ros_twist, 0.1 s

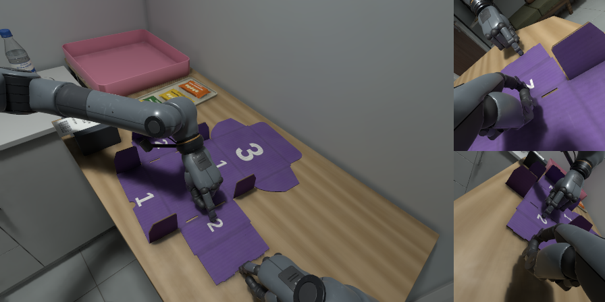R 449 -262 11, 1 6 -100, 22 97 6, 0, tips 36 77 95, 29 104 122, 6 40 65, -13 38 59. L 501 -11 12, 0 1 -100, 4 100 1, 0, tips 35 -77 94, 30 -110 120, 6 -40 65, -13 -37 59. Base. Camera 258 -290 551, 54 46 -70, 70 -71 8

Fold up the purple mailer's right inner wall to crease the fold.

right_twist: {linear: {x: 0.011, y: 0.014, z: 0.005}, angular: {x: 0.67, y: -0.09, z: 0.01}}
right_gripper: {position: 0.001}
right_thumb: {thumb_x: 0.000, thumb_y: 0.000, thumb_z: 0.000}
right_index: {index_x: 0.000, index_y: 0.000, index_z: 0.000}
right_middle: {middle_x: 0.000, middle_y: 0.000, middle_z: 0.000}
right_ring: {ring_x: 0.000, ring_y: 0.000, ring_z: 0.000}
left_twist: {linear: {x: 0.000, y: 0.000, z: 0.000}, angular: {x: 0.00, y: 0.00, z: 0.00}}
left_gripper: {position: 0.000}
left_thumb: {thumb_x: 0.000, thumb_y: 0.000, thumb_z: 0.000}
left_index: {index_x: 0.000, index_y: 0.000, index_z: 0.000}
left_middle: {middle_x: 0.000, middle_y: 0.000, middle_z: 0.000}
left_ring: {ring_x: 0.000, ring_y: 0.000, ring_z: 0.000}
cmd_vel: {linear: {x: 0.000, y: 0.000}, angular: {z: 0.00}}
